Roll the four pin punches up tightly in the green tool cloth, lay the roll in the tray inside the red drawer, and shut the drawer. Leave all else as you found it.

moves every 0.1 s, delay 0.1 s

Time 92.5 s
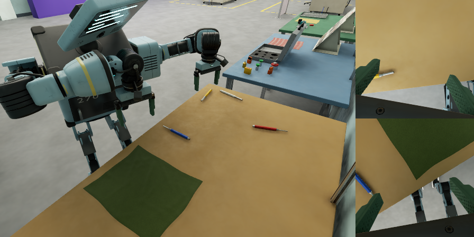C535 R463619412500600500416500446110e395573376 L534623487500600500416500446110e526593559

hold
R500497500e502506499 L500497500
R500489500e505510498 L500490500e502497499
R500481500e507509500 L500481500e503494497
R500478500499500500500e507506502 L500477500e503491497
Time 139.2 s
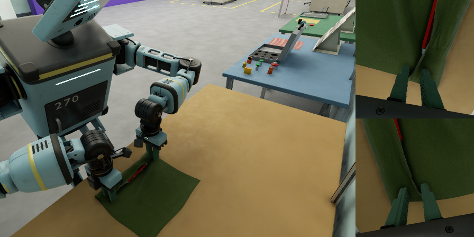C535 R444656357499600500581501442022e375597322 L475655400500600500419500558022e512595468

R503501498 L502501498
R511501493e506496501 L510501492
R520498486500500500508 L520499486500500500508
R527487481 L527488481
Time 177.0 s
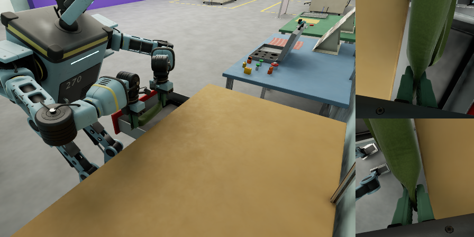C535 R451649442500600500582500443009e414596377 L479648486500600500418500557007e480604566

R512501559e530503549 L514500558e480490555
R512501559e526502551 L514500558e476488553
R512501558e522501552 L513501558e473486550
R511503558e518502554 L513503558
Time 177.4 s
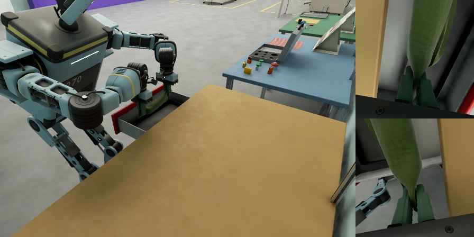C535 R457650470500600499582500443009e427598399 L486648514500600500418500557007e471600589

R511512552e512506550 L512512551
R510523543e506510543 L510523541
R507538524e500517527 L507538523
R504548507e495523510 L504547507
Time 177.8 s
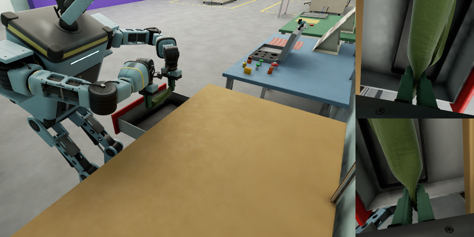C535 R461655492500600499582500443009e433600420 L491654535500600500418500557007e460595606

R502554498e492527504 L501552499
R502554497e491526504 L501551499
R501553498e491525506 L500549501
R499548500e491524507 L498545502
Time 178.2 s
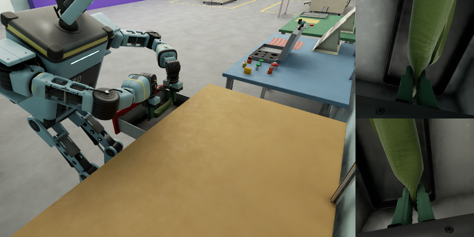C535 R462676494500600500582500443009e430610425 L492676537499600500418500557007e459602604

R495535502e493518506 L495532504
R491524504e494512505 L491521506
R489516505e495509504 L489514507e493505505
R489514506500500500525e496508504 L489513507500500500527
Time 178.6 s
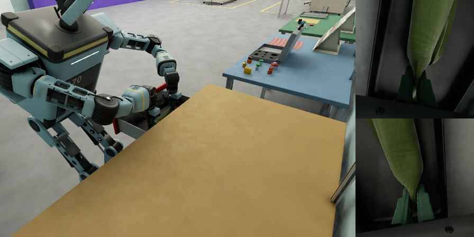C535 R460692496500600500582500443009e427618428 L490691538500600500418500557007e459607603

R493510504 L493508505
hold
hold
hold
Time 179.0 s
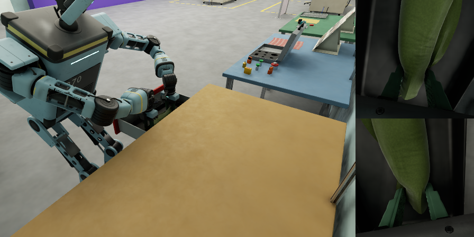C535 R457696498500600500582500443034e426620430 L487694540500600500418500557034e457608604

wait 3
R500500499
R501500499
hold
hold
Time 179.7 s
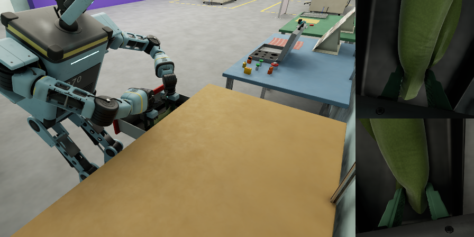C535 R458696497500600500582500443034e426620429 L487694540500600500418500557034e457608604

hold
R500489500 L500489500
R500477500 L500478500
R500468500 L500468500
R500464500 L501464500
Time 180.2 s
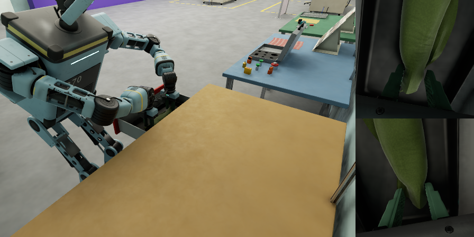C535 R458691497500600500582500443034e427618428 L487690540500600500418500557034e457607605

R500458500e508478492 L501458500
R500453500e509475493 L501453500
R500450500e508475494 L500450499
R499453500e507478495 L500453499
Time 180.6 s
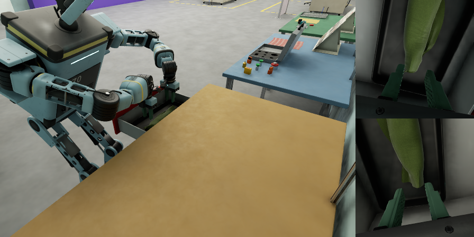C535 R458673497500600500582500443034e431610425 L488672540500600500418500557034e456600609

R500471500 L500471500
R500490500 L500490500
hold
hold
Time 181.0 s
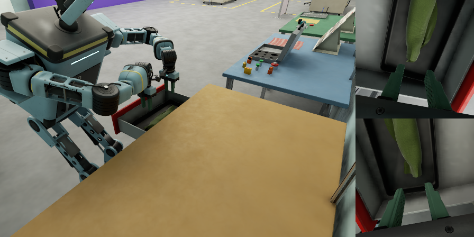C535 R458660497500600500582500443034e433603424 L487659540500600500418500557034e455595610

hold
hold
Le497508501
Le496513500
Le496513500
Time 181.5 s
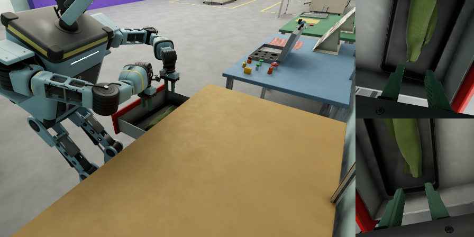C535 R458661497500600500582500443034e433603424 L487659540500600500418500557034e455597610

Le497511499
Le496512500
Le496514499
Le496515498
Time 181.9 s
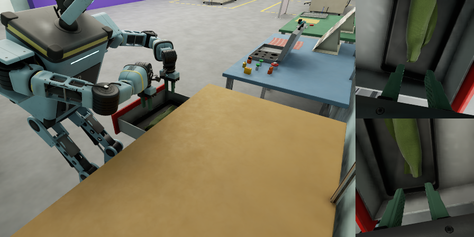C535 R458661497500600500582500443034e432603424 L487659540500600500418500557034e453602610

R499499498 L500500501499500499500e494513500
R493494480 L501501505494499491500e483493515
R485489458 L503500511489499482500
R482486447 L504498513486500478500
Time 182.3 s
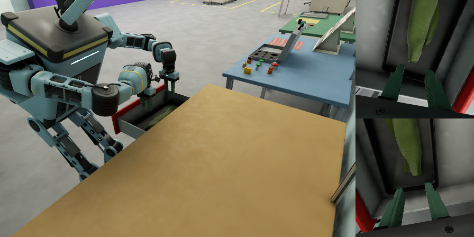C535 R456660494500600500582500443034e432603420 L488660541505600496418506556034e449605612

R481487447 L503497512486501479500
R483488454 L502497511487501481500
R485489459 L500497510488501483500
R487490463e484491464 L498498508489501485500
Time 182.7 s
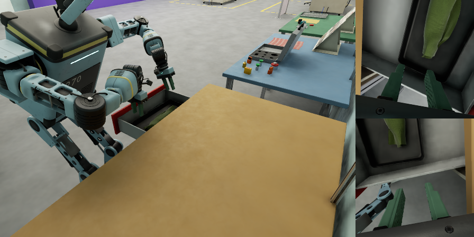C535 R450655475500600500582500443034e426601398 L489659546531593480424537553034e438580623

R488491466 L497498508490501487500
R489492470 L496498508491500488500
R490493472500500500500 L495498508492500489500
R490493473 L495499508493500489500
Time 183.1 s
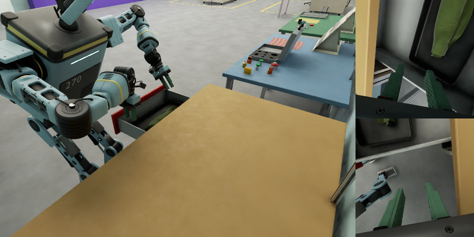C535 R444650458500600500582500443034e419598384 L488658550551578465436562544034e433567624

R491493473 L494499508493500489500
R491493474 L491499508493501489500
R491494475 L489500508493501489500
R491494476 L489500508493500490500
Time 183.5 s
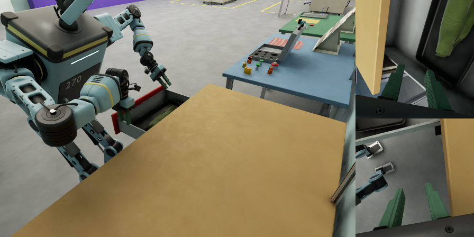C535 R439647446500600500582500443034e411596374 L485657554563565457447576537034e425568627

R491493473 L485500509493500490500
R489492469e474490478 L475500511493500490500
R487491466e469489476 L466500513493500490500
R488492469e471491480 L459500513494501492500
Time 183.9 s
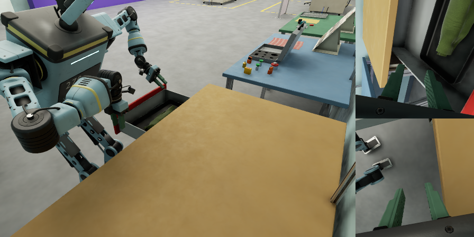C535 R435644434500600500582500443034e401594365 L478657558572549451459587528034e419570629

R494495482 L449500514
L441502513499501498500
L440507508e517506498
L444515499500501501500e536527495
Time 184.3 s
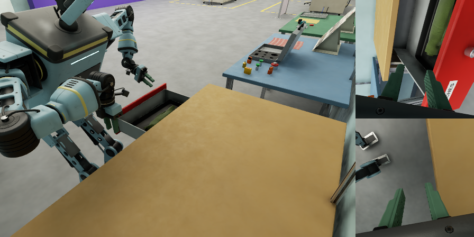C535 R432642426500600500582500443034e392591359 L457658564575541448466591523034e416567629

L459526484501501502500e540551493
R500501500 L472535470502500503500
L479539463502500503500
L484537464502500502500
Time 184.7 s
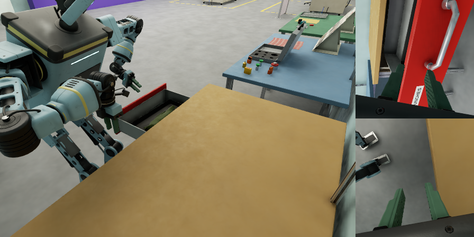C535 R432642426500600500582500443034e393591359 L439668559574544449464590524034e430586626

L494531470502500502500e507550484
L504524477
L511517483
L513511488500500501466
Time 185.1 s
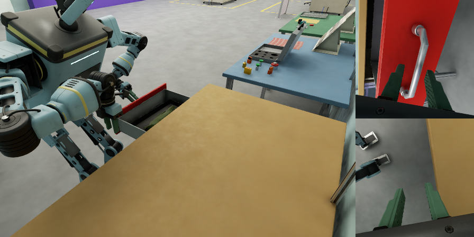C535 R432642426500600500582500443034e393591359 L435681546573547450462589527034e435608620

L508505495
L503502499
hold
L501499500
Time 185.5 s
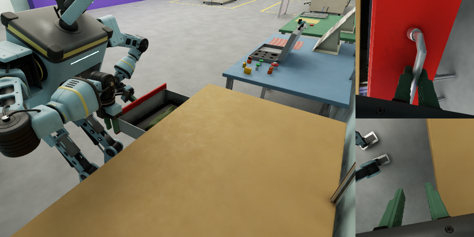C535 R432642426500600500582500443034e393591359 L439684543572547450461588527012e436610618

hold
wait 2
L511499493
L522499486
L534500478500500499500
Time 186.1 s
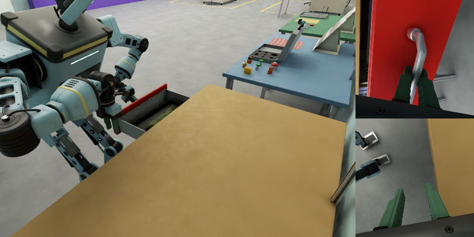C535 R432642426500600500582500443034e393591359 L440684542572548450461588527012e436610618

L540500474
L544500472
L544500472e517505487
L545500471e519506485
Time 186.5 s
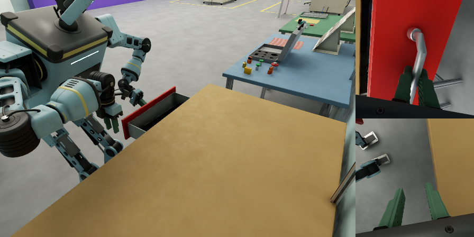C535 R432642426500600500582500443034e393591359 L457684530572548450461588527012e441612615

L547500471e518507484
L547500471e518507483
L546501472e519507481
L547501472e519506480
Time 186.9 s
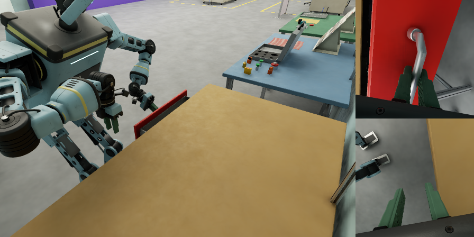C535 R432642426500600500582500443034e393591359 L475684516572548449461588527012e449615608

L545501474e518506479
L538501479e515504482
L529501485e512503486
L522501491
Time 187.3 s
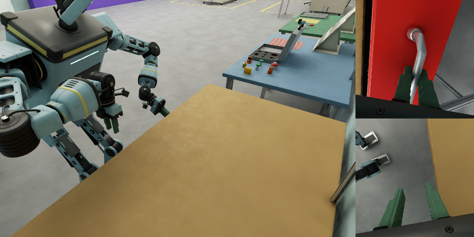C535 R432642426500600500582500443034e393591359 L490684506572547449461588527012e456617599

L519501493
L518501494
L516501495
L510501499
